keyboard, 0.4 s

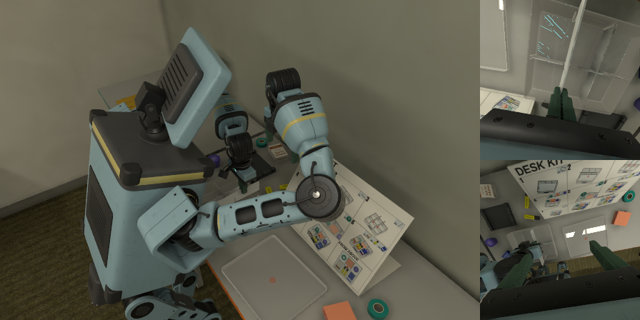R 83 631 792, 0 100 0, 53 0 -85, 110. L -43 890 887, 0 100 0, -53 0 85, 1. Base. Camera 1012, -4 65 76, 100 6 0

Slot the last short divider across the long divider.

L> a1 f8 x1
